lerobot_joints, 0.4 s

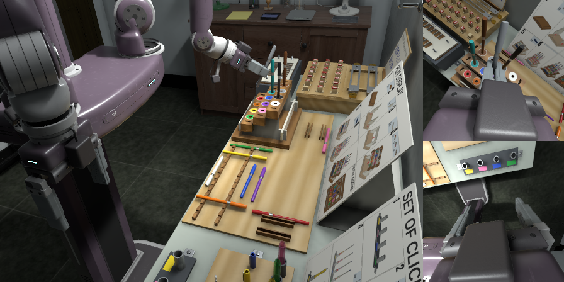R joints 39 3 14 135 0 28 -39, 250 -342 1095, 0 0 -100, 0 -100 0, 94. L joints 33 -2 74 111 -5 -59 3, 370 374 1013, 72 39 -56, 50 -86 4, 8. Torso joints 815. Base. Camera 612 -634 1459, -33 76 -56, 93 35 -8
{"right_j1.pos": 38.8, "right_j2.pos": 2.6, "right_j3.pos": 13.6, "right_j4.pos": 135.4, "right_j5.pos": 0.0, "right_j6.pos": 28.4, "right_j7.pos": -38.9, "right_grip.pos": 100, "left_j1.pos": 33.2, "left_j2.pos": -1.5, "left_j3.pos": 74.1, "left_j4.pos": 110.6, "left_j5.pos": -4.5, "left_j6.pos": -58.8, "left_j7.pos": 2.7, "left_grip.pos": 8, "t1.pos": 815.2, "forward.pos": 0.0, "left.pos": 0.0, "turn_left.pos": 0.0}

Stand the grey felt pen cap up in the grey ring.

{"right_j1.pos": 38.9, "right_j2.pos": 2.5, "right_j3.pos": 13.6, "right_j4.pos": 135.5, "right_j5.pos": 0.0, "right_j6.pos": 28.4, "right_j7.pos": -38.9, "right_grip.pos": 100, "left_j1.pos": 31.7, "left_j2.pos": 10.6, "left_j3.pos": 74.0, "left_j4.pos": 93.3, "left_j5.pos": -2.9, "left_j6.pos": -59.9, "left_j7.pos": 0.6, "left_grip.pos": 0, "t1.pos": 815.3, "forward.pos": 0.0, "left.pos": -0.1, "turn_left.pos": 0.0}
